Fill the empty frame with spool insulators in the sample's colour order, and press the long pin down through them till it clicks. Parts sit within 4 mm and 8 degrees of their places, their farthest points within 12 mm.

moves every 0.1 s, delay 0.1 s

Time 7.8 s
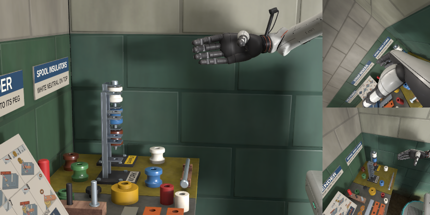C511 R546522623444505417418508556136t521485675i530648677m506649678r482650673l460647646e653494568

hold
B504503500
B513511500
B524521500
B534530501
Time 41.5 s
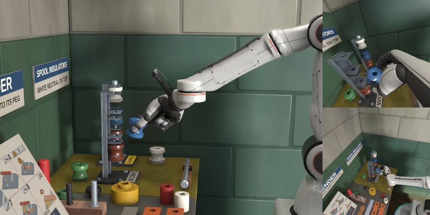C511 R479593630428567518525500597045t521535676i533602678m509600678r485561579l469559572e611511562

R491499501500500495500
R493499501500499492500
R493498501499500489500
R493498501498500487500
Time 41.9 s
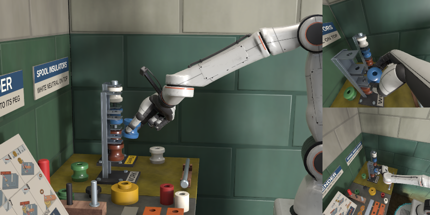C511 R475594630435574518526500597045t521535676i533602678m509600678r485561579l469559572e603512564

R492497501499499489500
R492496501499499492500
R493497500499500495500
R494497500500500498500
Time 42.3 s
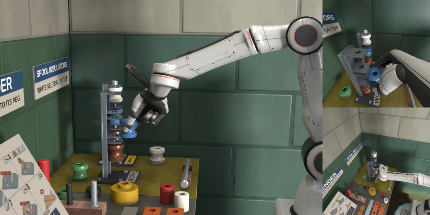C511 R471593630447584516526498597044t521535676i533602678m509600678r485561579l469559572e596513566

hold
Rt503521495m499489496
hold
R501498501
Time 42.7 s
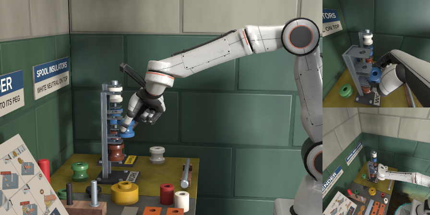C511 R470593630448584516526498597044t522535676i533602678m509600678r485561579l469559572e596513566

R500498501
R495498501
R490499501
R486499501
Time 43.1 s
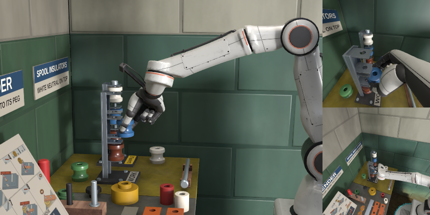C511 R468593631448584516526498597045t522535676i533602678m508600677r485561579l469559572e593514566

R485498501
R486499501500500501500
R489499501
R494498501
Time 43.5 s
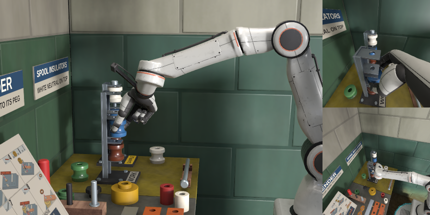C511 R462593631448584516526498597044t522535676i533602678m508600677r485561579l469559572e588516567

hold
hold
hold
hold
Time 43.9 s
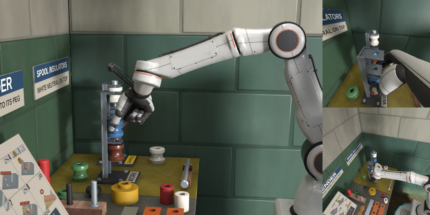C511 R460593632448584516526498597045t522535676i533602678m508600677r485561579l469559572e587516567

hold
R502498500
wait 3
R501499500t500511498i500493499m500495498
Rt499500500i500499500m500499500
Rt500499500i500501500m500501500
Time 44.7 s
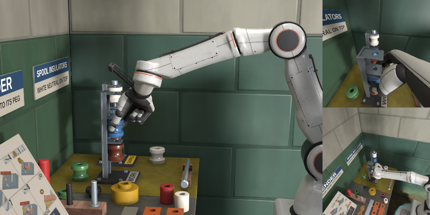C511 R461593632447584516526498597045t522535676i533602678m509600677r485561579l469559572e587516567

Rt501499500i500502500m500502500
Rt501499500i500502500m500503500
Rt501498500i500502500m500504500
Rt500492500i500506499m500506500r500500504l501498504
Ri500504499m500505500r500498505l500498504
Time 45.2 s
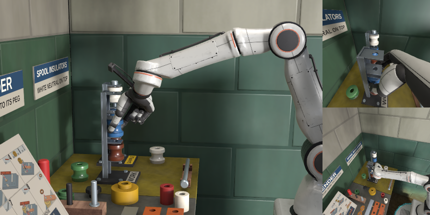C511 R461593632448584516526498597052t522531676i533606678m509604677r485561580l469559572e587516567

Ri500502500m500504500r500497510l501497508
Rl500499505
Rr500500505l501500504
Rr500500503l501500502
